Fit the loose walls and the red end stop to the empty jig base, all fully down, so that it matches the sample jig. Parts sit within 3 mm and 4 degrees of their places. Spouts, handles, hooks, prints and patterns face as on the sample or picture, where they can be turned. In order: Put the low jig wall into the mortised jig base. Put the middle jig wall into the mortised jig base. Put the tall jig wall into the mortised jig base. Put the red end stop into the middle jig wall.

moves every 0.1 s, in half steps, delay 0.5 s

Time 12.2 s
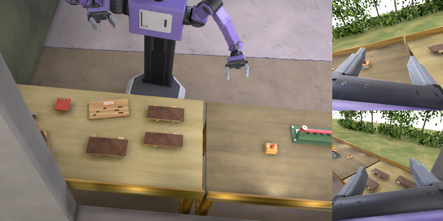C556 R443804570553507415419473448094e376841679 L620856541494507400409541509094e576783600

hold
B504500502
B515500507
B530500514
B545501521
B556501526
R501504488 L501504493 B563502529
B565502529
B562502529
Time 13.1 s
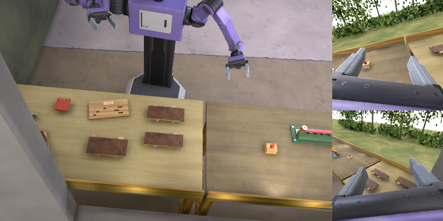C556 R444803566554506416420472447094e375841672 L621855539495507400409541507094e577783596

B555501524
B545501520
B532501514
L500498504 B516500507
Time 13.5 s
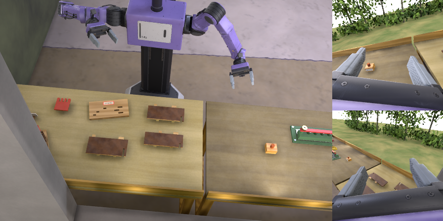C556 R449804535560507421425473440094e372841637 L628856523503507400409541500094e579783578

B509500494
B516500479
R496498506 L497496504 B532499461
L496504486 B546498445
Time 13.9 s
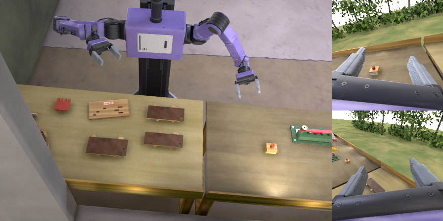C556 R454804514565507424428473436094e371841615 L633857512509508401409541495094e581783566

R494508478 L493506477 B556497433
R493504490 B561496427
B563496425
B560496429
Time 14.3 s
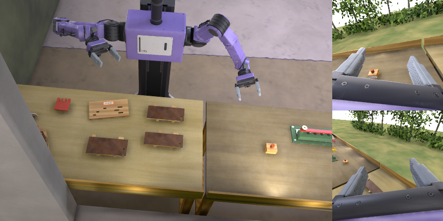C556 R452803512563506422426472438094e371841609 L631855505506506400409541497094e581783559

L498498505 B553497438
B542498449
B529499466
R506496508 L506496508 B514499484
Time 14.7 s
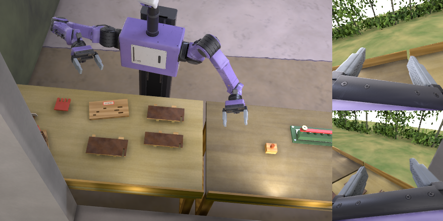C556 R429804499547507412416473453094e369841612 L603857458487508401410541515094e566783526

L510496511
R509496505
hold
R500502496
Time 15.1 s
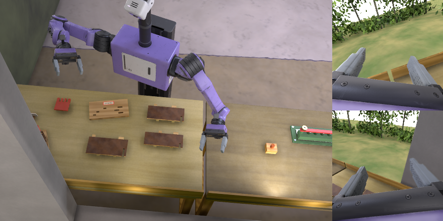C556 R406804493531507405409473468094e367841616 L571857423471508405414541530094e543783492

hold
hold
hold
hold
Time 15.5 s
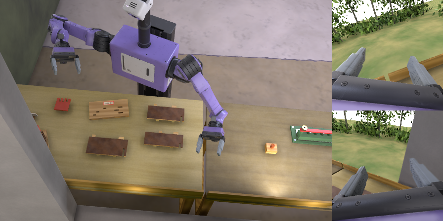C556 R406803495531507405409472469094e367841616 L571856424470507405414541530094e543783491

hold
hold
hold
hold
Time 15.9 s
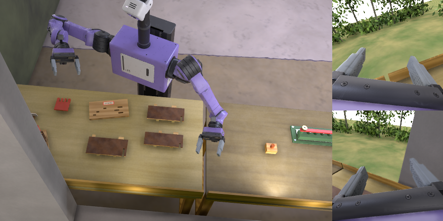C556 R406804494531507405409473469094e367841616 L570856423470507405414541530094e543783491

B500500500
L499500498497500499500
L497498493495498498500
L493498486489496496500
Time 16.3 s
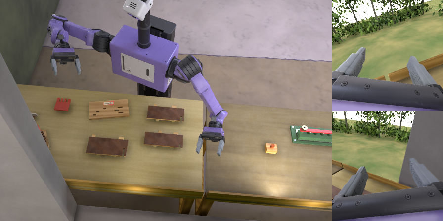C556 R406804494531507405409473469094e367841616 L570856423470507405414541530094e543783491

L491496480484494494500e515504495
L488494475479492492500e523504493
L487492468474488492500e530506493
L486490465472482491500e531508490
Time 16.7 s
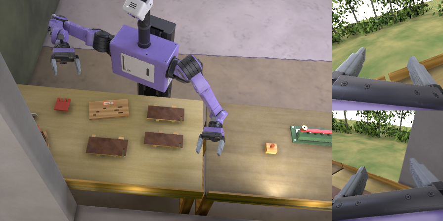C556 R406804494531507405409473469094e367841616 L570856423470506405414542530094e543783491

L487488462469476490500e535510490
L487486462468470488500e537512489
L488486466470462488500e541514489
L492486468474454486500e545516488
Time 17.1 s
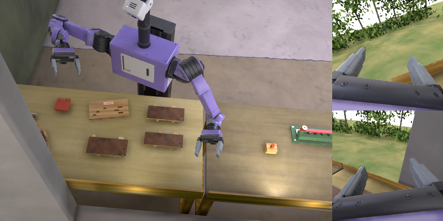C556 R406804494531507405409473469094e367841616 L568855419475497403415548521094e546784490

L495490471479446488500e550518488
L498492477488438488500e552522489
L499500485498432490500e553524491
L500508496512426492500e554526492
